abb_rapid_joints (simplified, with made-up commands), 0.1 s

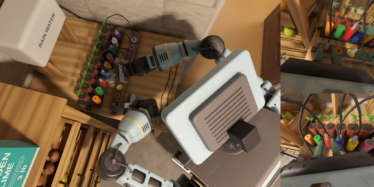R joints 136 6 -118 69 -91 14 28, 711 98 109, 57 65 -50, 75 -66 0, 24. L joints 139 22 -120 114 -135 94 126, 587 162 59, 76 40 -52, 46 -89 0, 24. Torso joints 353. Base. Camera 320 202 1030, 22 -16 -96, -73 -68 -5
T_ROB_R: MoveAbsJ [136.0,6.5,-118.2,69.2,-90.5,13.5,27.6], v10, fine, tool0;
T_ROB_R: g_MoveTo 23.7;
T_ROB_L: MoveAbsJ [138.6,21.6,-120.2,114.0,-134.8,93.9,125.7], v10, fine, tool0;
T_ROB_L: g_MoveTo 23.7;
Set_torso [352.9];
Set_base [0.0,0.0,0.0];

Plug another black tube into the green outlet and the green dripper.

T_ROB_R: MoveAbsJ [141.8,15.4,-117.9,82.2,-88.8,16.3,26.1], v600, fine, tool0;
T_ROB_L: MoveAbsJ [139.7,21.6,-117.8,116.3,-131.8,94.4,124.5], v150, fine, tool0;
